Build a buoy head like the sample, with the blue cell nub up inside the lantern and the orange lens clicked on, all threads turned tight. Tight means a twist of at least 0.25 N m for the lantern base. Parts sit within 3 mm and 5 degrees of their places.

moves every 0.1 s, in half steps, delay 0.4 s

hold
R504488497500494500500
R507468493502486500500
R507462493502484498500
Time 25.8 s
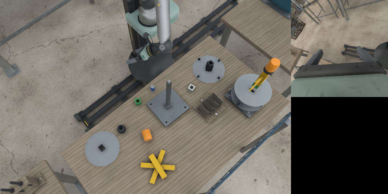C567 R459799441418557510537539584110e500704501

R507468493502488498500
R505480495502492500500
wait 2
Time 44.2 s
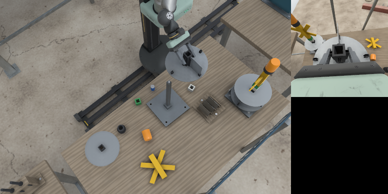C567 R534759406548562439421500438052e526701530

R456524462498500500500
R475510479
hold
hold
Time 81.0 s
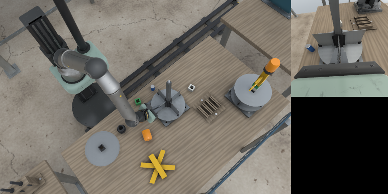C567 R498846380565556552562500422019e427738388

R475468483
R449440465
R426458450
R418498447500498502540
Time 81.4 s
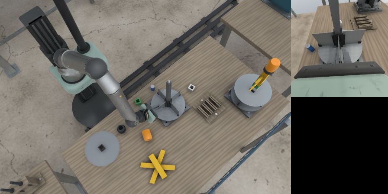C567 R498846380565556552562500422019e427738388

R411516444499496504540
R409518444498498502528e479508469
R409520444498498502500
R411520444
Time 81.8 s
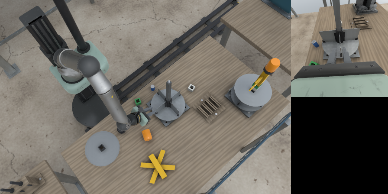C567 R486838371565556552562500422020e420732387

R409518444498498502500
R409518444498498502500
R410518446498498502500
R411518444498498502500
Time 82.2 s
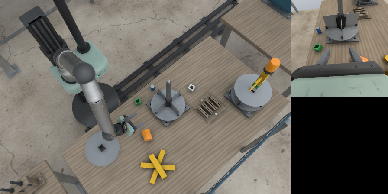C567 R466842359563558552564500423062e415733379

R411518444498498502500
R409520444498498502500e471530464
R412522446498498502500
R412524446498500502500
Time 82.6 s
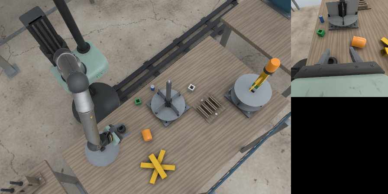C567 R446846347561559552565500424062e408737370

R411528444498500502500
R416530447498498502500
R432530459498498502500
R449524469
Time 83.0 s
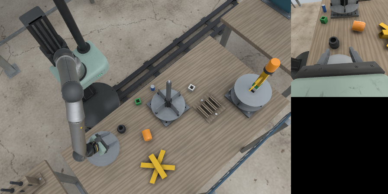C567 R426851334560561552566500425062e401744361

R475512483
R493504495
hold
R500500500
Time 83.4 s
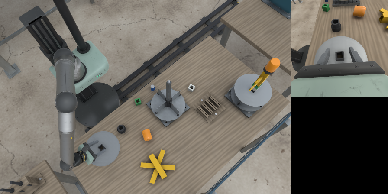C567 R409857324559562552566500425062e392753353

R500502502
R507516505
R514530510
R516534514
R514532512
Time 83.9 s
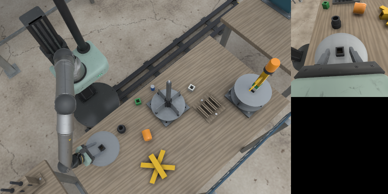C567 R407858322559562552566500425062e390755351

R511522508
R507514505e514508502
Re510506501
hold
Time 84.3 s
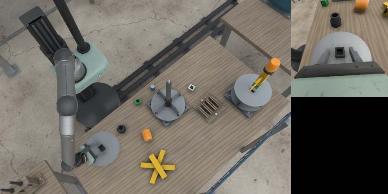C567 R409864325558562552566500425062e391758351

R498500498498500500500
R500500500498500500460
R500500500500500500460
R500500500500500500460
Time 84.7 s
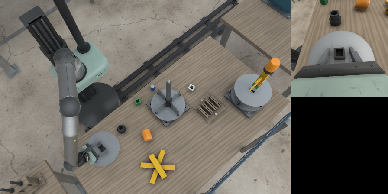C567 R411867326558562552566500425062e393760350

R500500500500500502469
hold
hold
hold
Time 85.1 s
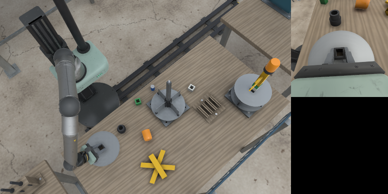C567 R411867326558563551566500425032e393760350

hold
R509454505502504500500
R520408511504510497500
R535392521505516491500
R550400527508522489500
R557404532510526486500
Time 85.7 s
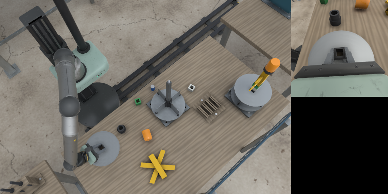C567 R411866326559563551566500425032e393760350

R557406534508528485500
R555408533508528487500e499426561
R557408534507528489500
R560412538503528490500
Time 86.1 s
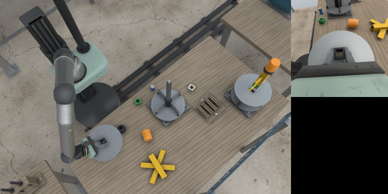C567 R420843331569557545554500416032e393742359

R559416542501528492500
R559422546501528496500
R559426548502530500500
R562426550500530502500
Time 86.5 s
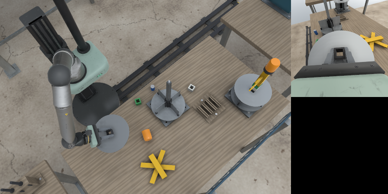C567 R433823338583548530534500406032e392725373

R562428550498528502500
R562432552499528504500
R560434554501530506500
R560434556501530506500
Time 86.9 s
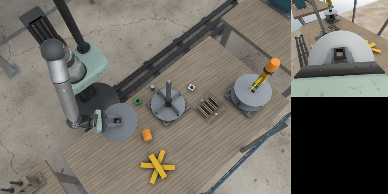C567 R446806349588546510511500401032e388709394

R559434556501528506500
R559434556501528506500
R559434556501530506500
R559436556503530506500
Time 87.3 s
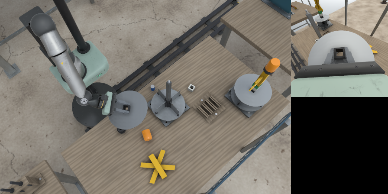C567 R460791360586550490488500401032e378698418

R560436556503528506500
R562440554503530506500
R568444553503532506500
R577460546503534506500
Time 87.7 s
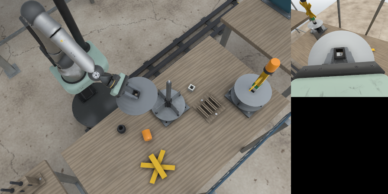C567 R473777373579554471466500406032e366695433

R583482533503534506500
R589514514505534505500
R587538500505530503500
R574542492502524502500
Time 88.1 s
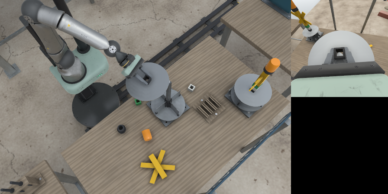C567 R488765386567559455444500417032e367695435

R551532493500518500500
R525516494
R508504497500502500500
hold
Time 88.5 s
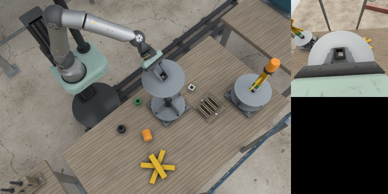C567 R507769388552563442425500433032e389699430

hold
R498516502
R498530502
R500532502
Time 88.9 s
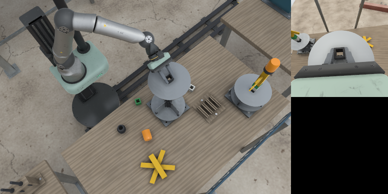C567 R512772387548563439421500438032e400703428

R498526500
R498526500
R500536500
R500566500
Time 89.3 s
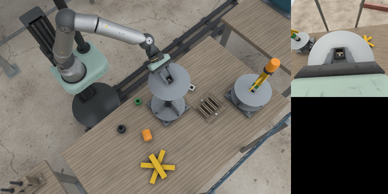C567 R512777388548563439421500438032e401703428

R500590500
R498602500
R498604500
R498604500
